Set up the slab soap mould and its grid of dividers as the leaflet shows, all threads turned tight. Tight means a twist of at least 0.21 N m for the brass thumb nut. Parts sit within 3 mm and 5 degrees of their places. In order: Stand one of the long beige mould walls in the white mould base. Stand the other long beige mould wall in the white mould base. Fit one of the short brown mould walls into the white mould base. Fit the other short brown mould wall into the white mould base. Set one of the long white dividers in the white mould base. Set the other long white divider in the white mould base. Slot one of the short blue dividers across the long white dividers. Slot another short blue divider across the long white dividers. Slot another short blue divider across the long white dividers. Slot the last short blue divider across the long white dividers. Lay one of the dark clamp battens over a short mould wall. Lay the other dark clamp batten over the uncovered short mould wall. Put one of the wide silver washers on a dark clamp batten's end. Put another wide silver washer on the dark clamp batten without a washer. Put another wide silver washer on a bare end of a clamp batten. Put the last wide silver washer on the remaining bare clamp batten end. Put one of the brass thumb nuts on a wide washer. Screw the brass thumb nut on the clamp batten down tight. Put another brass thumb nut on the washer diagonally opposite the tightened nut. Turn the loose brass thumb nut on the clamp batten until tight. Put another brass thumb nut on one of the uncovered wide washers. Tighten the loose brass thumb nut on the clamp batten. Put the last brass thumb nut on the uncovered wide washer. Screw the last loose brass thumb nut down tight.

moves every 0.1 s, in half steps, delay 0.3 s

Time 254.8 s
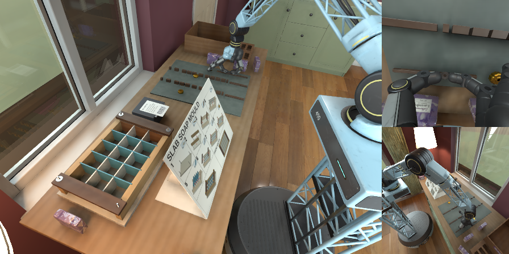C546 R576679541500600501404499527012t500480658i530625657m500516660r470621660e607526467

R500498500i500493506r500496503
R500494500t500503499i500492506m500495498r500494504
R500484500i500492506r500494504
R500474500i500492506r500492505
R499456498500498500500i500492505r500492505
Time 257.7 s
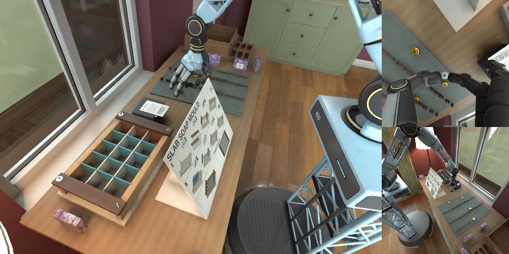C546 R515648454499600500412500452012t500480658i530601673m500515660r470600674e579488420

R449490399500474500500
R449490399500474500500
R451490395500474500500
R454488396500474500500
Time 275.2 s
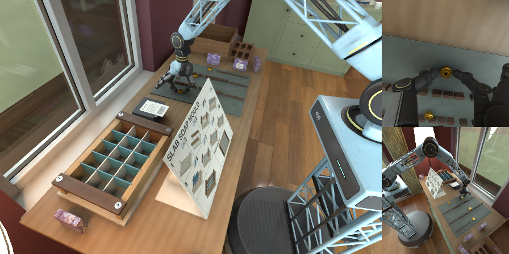C546 R503676488500600500402500521031t500472676i530625657m500527678r470624657e562521437

Rt500501500m500501500
Rt500504498i500498502m500494498r500498502
Rt500508497i500493506m500487496r500493506
Rt500511496i500493506m500482494
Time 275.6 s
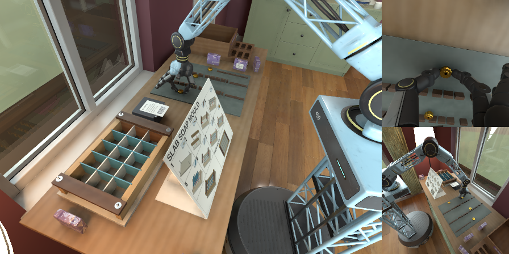C546 R503676488500600500402500521026t500475676i530625657m500525678r470624657e562521437

Ri500492506r500492506
Ri500492506m500483494r500492506
R499492498i500492506r500492506
R499482498t500511496i500492505r500492505
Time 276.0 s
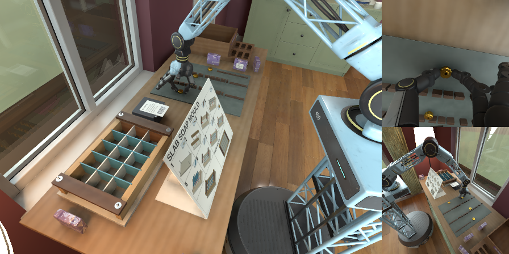C546 R503676488500600500402500521024t500476675i530618663m500523677r470617663e562521438

R499468496500498500500i500492505r500492505
R499454488500496500500i500492505r500492505
R496446466500492500500i500492505r500492505
R492450435500484500500i500492504r500492504
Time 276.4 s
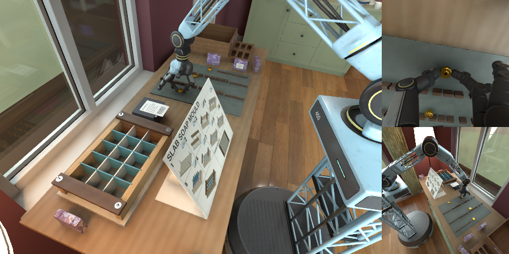C546 R503673488500600500402500521024t500476675i530608669m500523677r470607670e563518437

R487458410499478498500
R488462400499474498500i500496502
R487466398499470498500i500496502r500497501
R487466398500468500500
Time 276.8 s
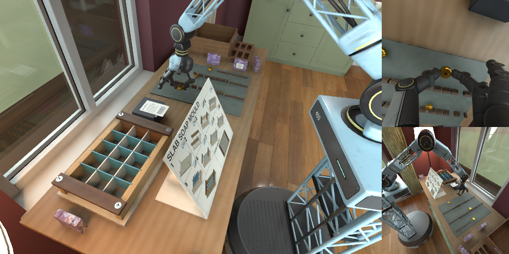C546 R502663476500600500401500510023t500476675i530598675m500523677r470598675e565508429

R486468396500466500500
R488468397499466498500
R488466397499466498500
R487466398499466498500
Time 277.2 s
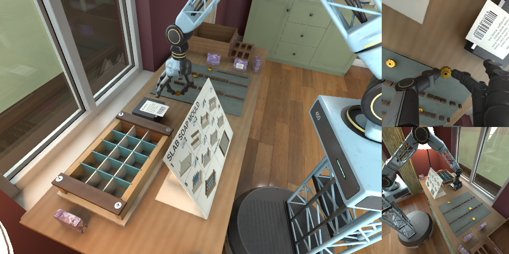C546 R499656455499600501401500487023t500476675i530595676m500523677r470595676e566498419

R487466398500464500500
R487468398500466500500
R488468397499468498500
R487468395499470498500
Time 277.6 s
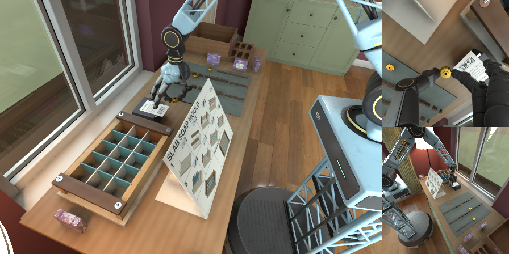C546 R497649433500600501407500463023t500476675i530595677m500523677r470595676e567490409

R486468401499472498500
R488474404500474500500
R490482420500480500500
R493494440497488499500
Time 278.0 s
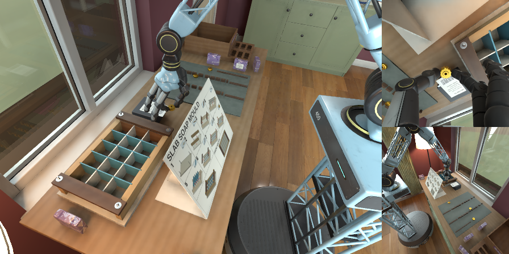C546 R494642412500600501418500443023t500476675i530595677m500523677r470595676e568484399

R494502463497494499500
R499508484
R499506496500498500500
R500502500
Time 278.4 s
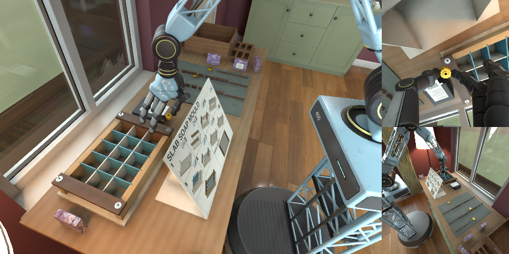C546 R493640398500600500424500435023t500476675i530595677m500523677r470595676e568483394

hold
hold
R502506499
R502516499
R502528499
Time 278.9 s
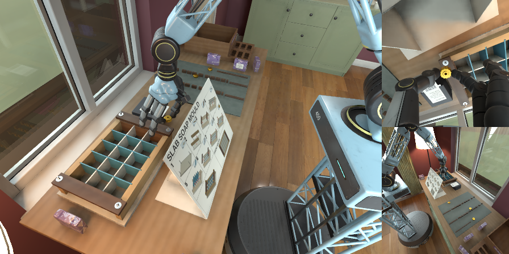C546 R493641398500600500425500434023t500476675i530595677m500523677r470595676e567483394

R502536499
R502534499
R500524500
R500512500
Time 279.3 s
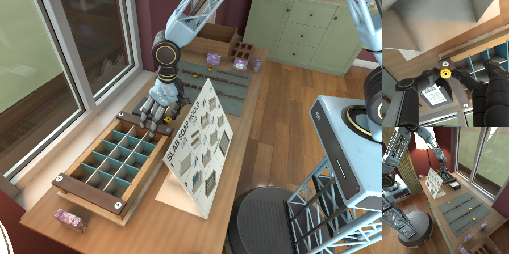C546 R493645397500600500425500434023t500476675i530595677m500523677r470595676e564486394

hold
hold
hold
R500500500
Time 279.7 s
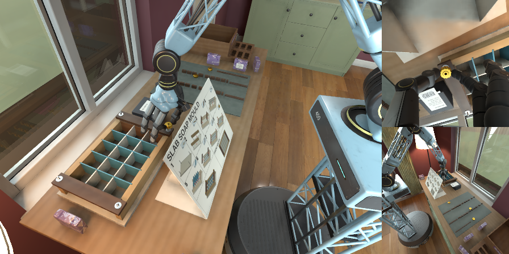C546 R493650397500600500425500434023t500476675i530595677m500523677r470595676e562488394

R500502500
R500506500
R500508500
R500510500
R500512500
R502512499
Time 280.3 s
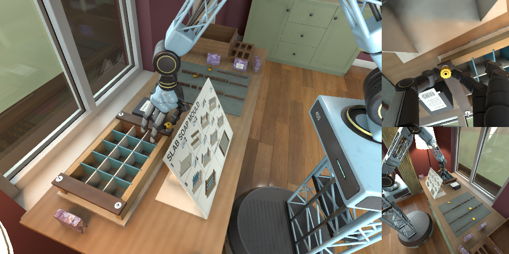C546 R493651397500600500425500434023t500476675i530595677m500523677r470595676e561488395

R500498500
hold
hold
hold
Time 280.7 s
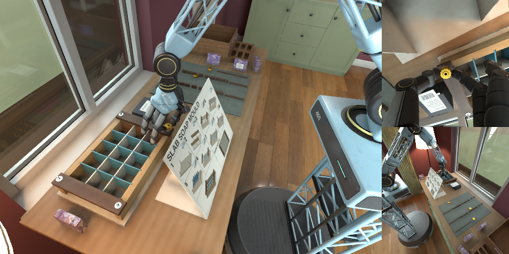C546 R493652397500600500425500434023t500476675i530595677m500523677r470595676e561489395

hold
hold
R503490501
R503480501
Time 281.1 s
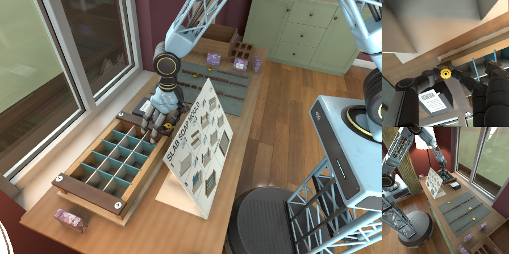C546 R493652397500600500425500434023t500476675i530595677m500523677r470595676e561489395

R500466500
R500456500
R500460500
R500468500
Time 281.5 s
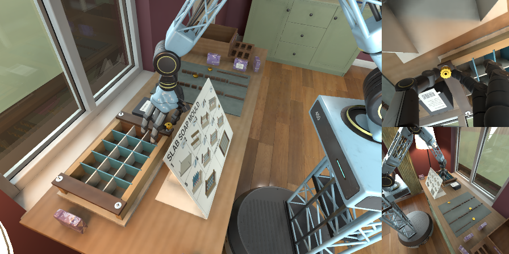C546 R493650397500600500425500434023t500476675i530595677m500523677r470595676e562487394

R500480500
R500488500
hold
hold
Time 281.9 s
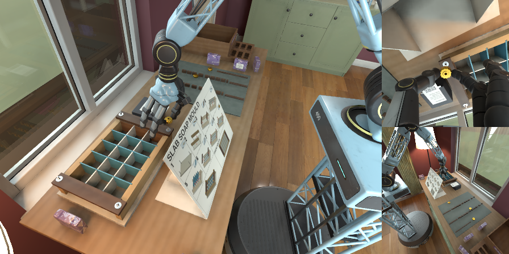C546 R493641397500600500425500434023t500476675i530595677m500523677r470595676e567483393

hold
R500508500
R498518501
R498532501
R499540503500502500500
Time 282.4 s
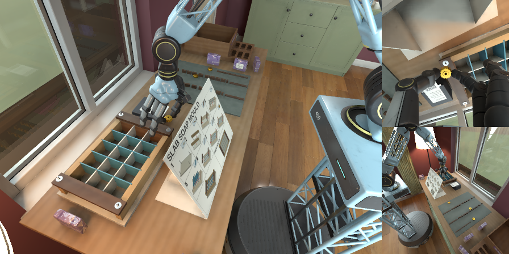C546 R493641397500600500425500434023t500476675i530595677m500523677r470595676e567483393

R501538502
R498528501
R500514500
hold
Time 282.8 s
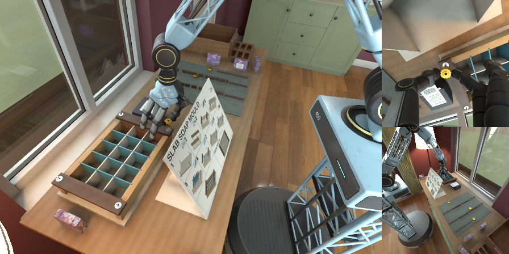C546 R493648398500600500424500435023t500476675i530595677m500523677r470595676e563487394

hold
hold
R500502500
R500504500
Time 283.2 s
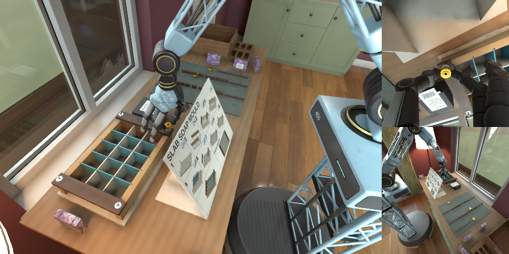C546 R493650398500600500424500435023t500476675i530595677m500523677r470595676e562488394

R500508500
R500510500
R500512500
R500512500
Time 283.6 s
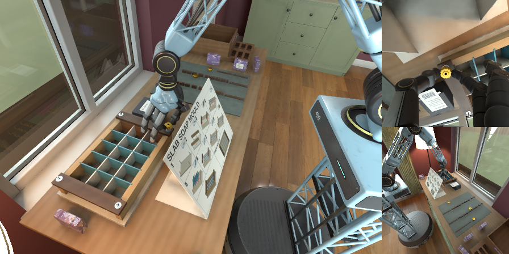C546 R493651398500600500424500435023t500476675i530595677m500523677r470595676e561488395

R500512500
R502510499
R500498500
hold
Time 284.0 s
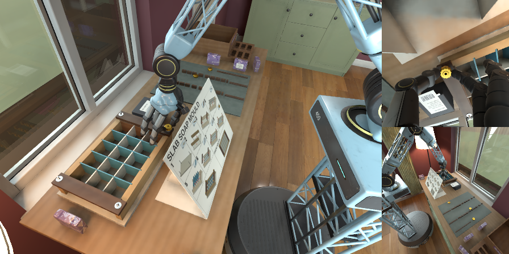C546 R492654398500600500424500435023t500476675i530595677m500523677r470595676e560490395

hold
hold
hold
hold
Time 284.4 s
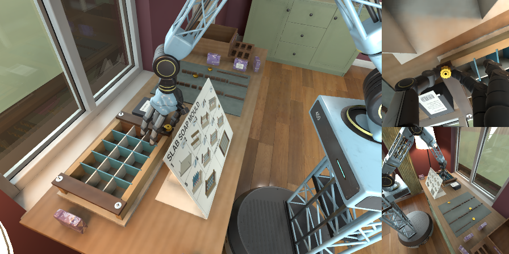C546 R492654398500600500424500435023t500476675i530595677m500523677r470595676e560490395

R503500501498542501500
R502500499498584501500
R502500499500604500500
R502500499500606500500
R500500500500608500500
R500500500499606498500t500510497m500482494
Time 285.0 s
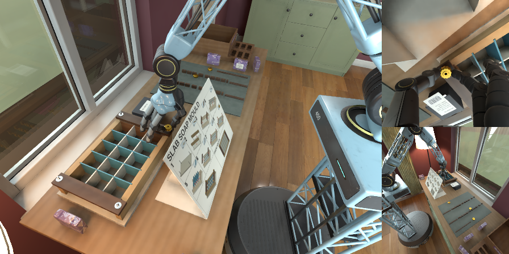C546 R493654398500600500405499467023t500477675i530595677m500523677r470595676e558489388

R499502498499604498500
R499502498500604500500
R499500498500606500500
R500502500500606500500
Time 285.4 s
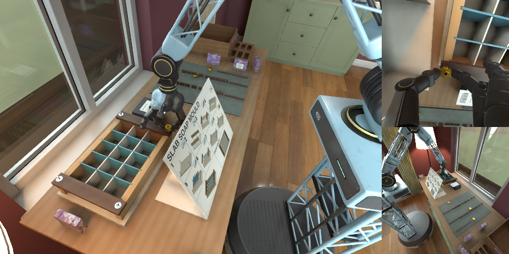C546 R493654398500600500410500543023t500476675i530595677m500523677r470595676e555489378

R500502500500604500500
R500502500500604500500
R500502500500604500500
R500502500500606500500
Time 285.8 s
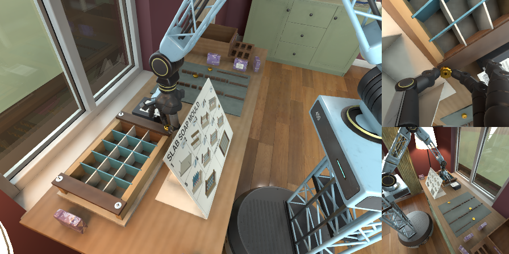C546 R492654398500600500466500594023t500476675i530595677m500523677r470595676e552490366

R500502500500606500500
R498502501500598500500
R498502501500562500500
hold
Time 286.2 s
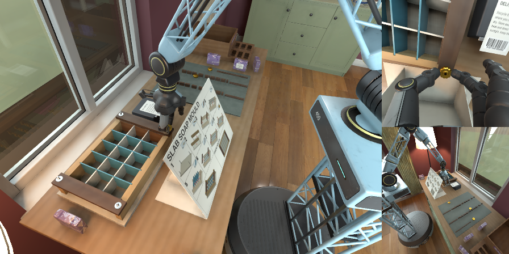C546 R492654398500600500541500591023t500476675i530595677m500523677r470595676e550493355

hold
hold
R500502500500494500500t500505498m500491497
R500502500500484500500t500499500m500499500
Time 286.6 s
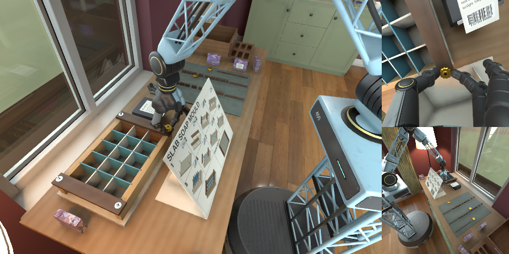C546 R492654398500600500572500570023t500476675i530595677m500523677r470595676e548494351

R500502500500450500500m500501500
R500502500500416500500
R501502502500398500500t500499500
R501500502500394500500t500499500m500501500
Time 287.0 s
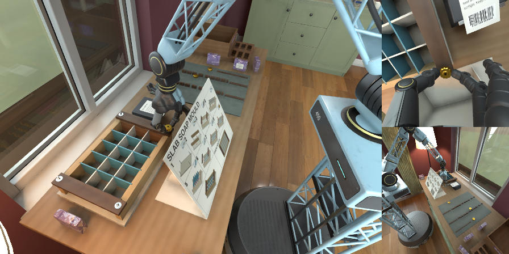C546 R492654398500600500565500576026t500475676i530595677m500524677r470595676e549493353

R501500502500394500500t500497500m500503500
R500498500500396500500t500496500
R500498500500396500500m500501500
R500498500500396500500i500507497r500507497
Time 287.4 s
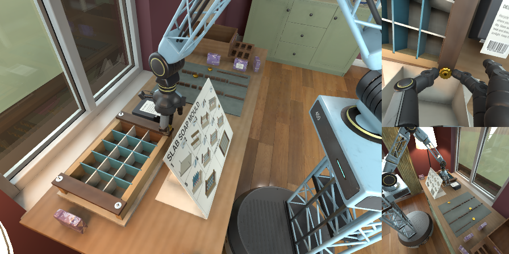C546 R492654398500600500498500600029t500473676i530595677m500525678r470595676e551491364

R501500502500398500500i500517491m500501500r500518490
R501500502500398500500i500522486r500520488
R500500500500396500500i500519487r500518488
R500500500500396500500i500513490r500513491
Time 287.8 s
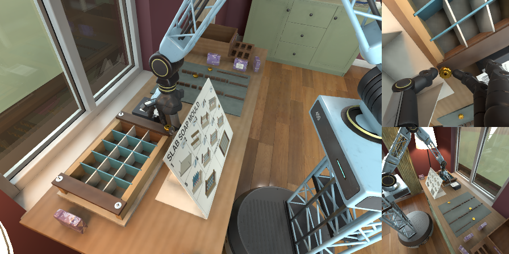C546 R492654398500600500429500571034t500470676i530598675m500527678r470599674e554489375

R501500502500396500500i500508493r500509493
R503500501500398500500i500505496
R502500499500398500500
R500500500500404500500
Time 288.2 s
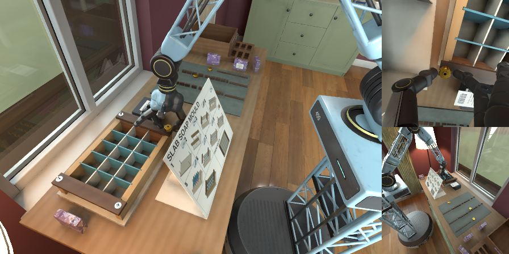C546 R492654398500600500400500503035t500470676i530621660m500528678r470621660e557489386

R498500501500438500500r500501499
hold
R502500499500498500500
R502500499
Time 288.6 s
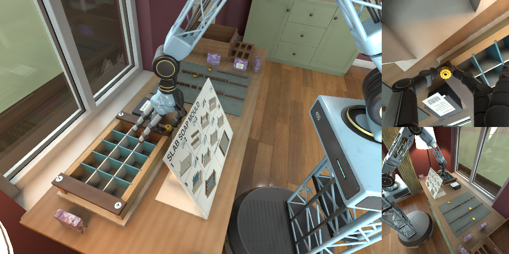C546 R492654398500600500423500437035t500470676i530625657m500528678r470624658e559490395

hold
hold
R500500500500504500500t500503500m500497500
R500500500500514500500t500505500m500496500
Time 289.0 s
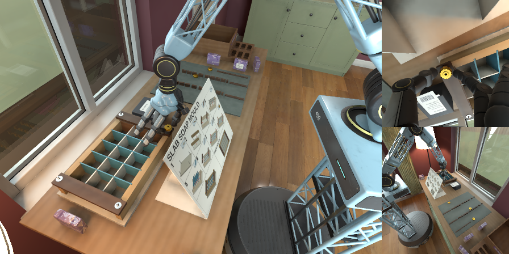C546 R493654398500600500425500434035t500470676i530625657m500528678r470624657e560490395

R500500500500548500500m500496500
R500500500500582500500t500505500m500496500
R500500500500600500500t500505500m500501500
R500500500498604501500t500501500
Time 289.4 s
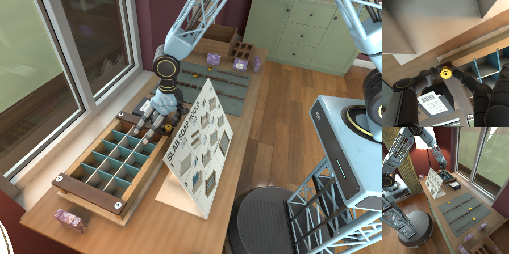C546 R492654398500600500420500440030t500473676i530625657m500526678r470624657e559490393

R500500500498604501500t500503499i500499501m500493498r500499501
R499500498500604500500t500508497i500496504m500486496r500493506
R501500497500604500500t500512496i500491507m500482494
R501500497500604500500i500491507r500492506
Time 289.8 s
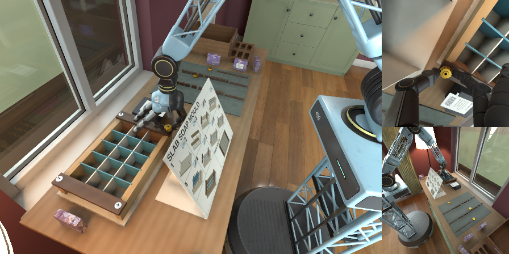C546 R493654398500600499400500508028t500475676i530625657m500526678r470624657e556489383

R499500498500604500500t500512496i500492506r500492506
R499500498499604498500i500492506m500484495r500492506
R499500498500604500500i500492505r500492505
R500500500500604500500i500492505r500492505
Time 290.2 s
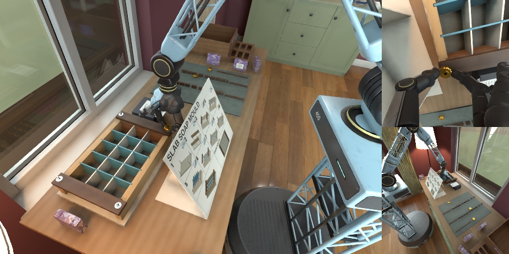C546 R493654398500600500434500575024t500476676i530616664m500523677r470616664e553489371

R500500500500604500500i500492505r500492505
R498500501500604500500i500492505r500492505
R500500500500604500500r500493504
R500500500500596500500
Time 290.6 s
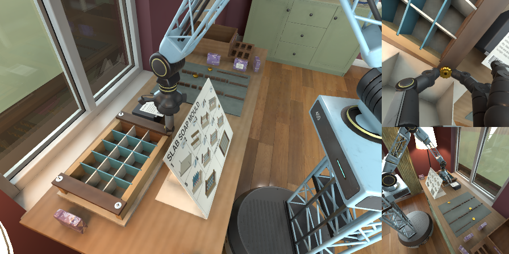C546 R493654398500600500504500600024t500476676i530606671m500523677r470607670e551491360

R499500503500562500500
Rr500498501
R501500502
hold
